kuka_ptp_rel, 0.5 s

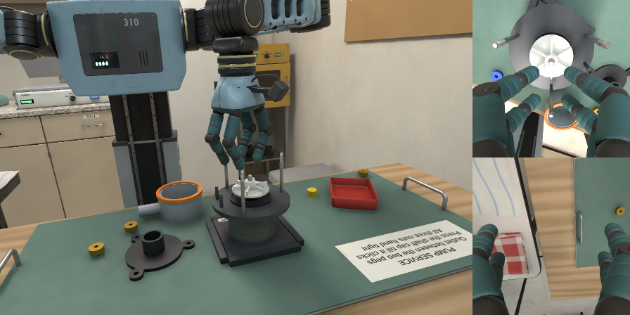R joints 111 54 -102 103 -77 93 138, 471 -234 243, 0 0 -100, 0 100 0, 112, tips 19 -66 131, 19 66 131, -19 66 131, -19 -66 131. L joints 99 53 -102 101 -86 84 -6, 484 230 155, 0 0 -100, 59 -81 0, 26, tips 18 21 131, 19 -21 131, -19 -20 131, -19 20 131. Torso joints 745. Base. Camera 966 146 322, -93 15 -33, 17 98 -4

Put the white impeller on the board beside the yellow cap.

R: PTP_REL {A1 -0.02, A2 -0.02, A3 -0.01, A4 -0.07, A5 0.00, A6 -0.01, A7 -0.05}
L: PTP_REL {A1 -0.48, A2 0.03, A3 -0.16, A4 -0.02, A5 -0.39, A6 -0.47, A7 -0.02}
L: GRIP(26.0)
